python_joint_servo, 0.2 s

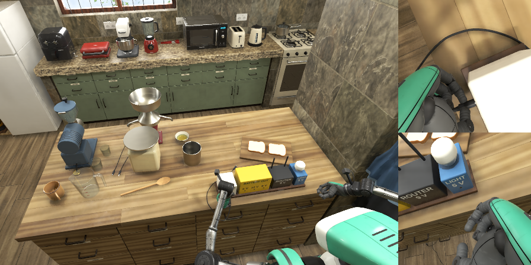R joints -10 102 23 135 96 -47 97, 420 -153 125, -5 78 -62, 82 -32 -47, 10, tips 17 29 106, 17 65 108, 7 44 74, -10 40 66, -21 39 59. L joints 45 55 -24 106 66 -100 134, 523 274 39, 30 -66 -68, 7 -70 71, 0, tips 16 -35 107, 19 -55 109, 6 -45 63, -10 -43 55, -22 -42 51. Torso joints 234. Base. Camera -164 528 1170, 74 -9 -67, -14 -99 -1
right.servo_j([-0.182, 1.772, 0.394, 2.352, 1.683, -0.813, 1.693])
right.gripper.move(0.010)
right.move_thumb(0.017, 0.029, 0.106)
right.move_index(0.017, 0.065, 0.108)
right.move_middle(0.007, 0.044, 0.074)
right.move_ring(-0.010, 0.040, 0.066)
right.move_little(-0.021, 0.039, 0.059)
left.servo_j([0.785, 0.957, -0.426, 1.847, 1.157, -1.748, 2.342])
left.gripper.move(0.000)
left.move_thumb(0.016, -0.035, 0.107)
left.move_index(0.019, -0.055, 0.109)
left.move_middle(0.006, -0.045, 0.063)
left.move_ring(-0.010, -0.043, 0.055)
left.move_little(-0.022, -0.042, 0.051)
torso.move(0.234)
base.move(0.000, 0.000, 0.000)

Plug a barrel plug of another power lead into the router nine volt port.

right.servo_j([-0.186, 1.778, 0.396, 2.349, 1.687, -0.809, 1.692])
right.move_thumb(0.017, 0.029, 0.107)
left.servo_j([0.790, 0.953, -0.428, 1.839, 1.155, -1.749, 2.340])
left.move_thumb(0.021, -0.057, 0.092)
left.move_index(0.024, -0.035, 0.093)
